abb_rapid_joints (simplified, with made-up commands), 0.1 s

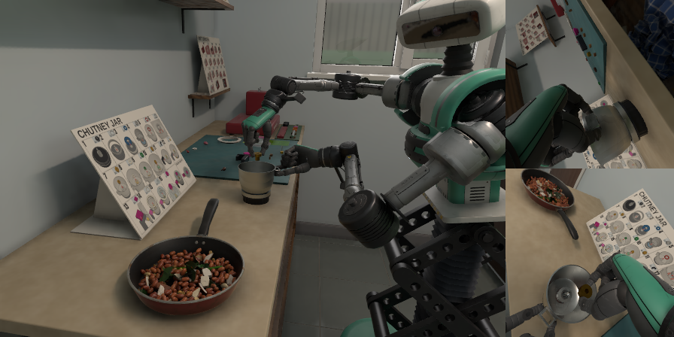R joints 99 48 -87 103 84 -57 12, 548 -80 953, -1 0 -100, 71 70 -1, 11, tips 15 28 124, 15 64 126, 6 44 66, -10 42 59, -22 41 54. L joints 53 11 -83 110 -28 -81 -4, 482 -99 891, 87 40 -30, -42 91 1, 12, tips 16 -28 124, 16 -64 125, 7 -45 63, -10 -43 56, -22 -41 51. Torso joints 215. Base. Camera 394 934 1244, 15 -94 -32, -98 -17 3
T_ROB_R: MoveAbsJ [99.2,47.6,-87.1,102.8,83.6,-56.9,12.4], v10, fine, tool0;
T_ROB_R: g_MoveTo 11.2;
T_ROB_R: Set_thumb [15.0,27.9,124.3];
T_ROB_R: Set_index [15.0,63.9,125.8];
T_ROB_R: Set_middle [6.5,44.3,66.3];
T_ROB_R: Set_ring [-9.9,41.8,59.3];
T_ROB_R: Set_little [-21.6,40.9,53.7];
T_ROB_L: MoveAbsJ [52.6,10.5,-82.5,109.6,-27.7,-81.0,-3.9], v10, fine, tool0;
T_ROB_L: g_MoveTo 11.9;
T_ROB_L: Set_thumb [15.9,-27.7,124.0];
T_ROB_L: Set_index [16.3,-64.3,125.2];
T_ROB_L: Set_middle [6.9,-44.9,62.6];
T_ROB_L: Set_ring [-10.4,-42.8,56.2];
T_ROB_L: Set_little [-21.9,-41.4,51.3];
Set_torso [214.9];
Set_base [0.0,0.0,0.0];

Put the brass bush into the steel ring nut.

T_ROB_R: MoveAbsJ [97.6,46.2,-89.7,102.6,80.3,-53.8,14.9], v200, fine, tool0;
T_ROB_R: g_MoveTo 0.0;
T_ROB_R: Set_thumb [15.5,36.5,122.2];
T_ROB_R: Set_index [16.5,55.4,123.3];
T_ROB_R: Set_middle [6.5,44.3,64.8];
T_ROB_R: Set_ring [-9.9,42.3,57.8];
T_ROB_R: Set_little [-21.6,40.9,52.7];
T_ROB_L: MoveAbsJ [52.4,10.6,-82.7,109.3,-28.0,-80.8,-3.5], v20, fine, tool0;
T_ROB_L: g_MoveTo 0.0;
T_ROB_L: Set_thumb [23.6,-65.4,107.0];
T_ROB_L: Set_index [21.2,-31.3,109.6];
T_ROB_L: Set_middle [6.9,-44.4,62.9];
T_ROB_L: Set_ring [-10.6,-43.1,56.1];
T_ROB_L: Set_little [-21.5,-41.4,51.3];
Set_torso [216.7];
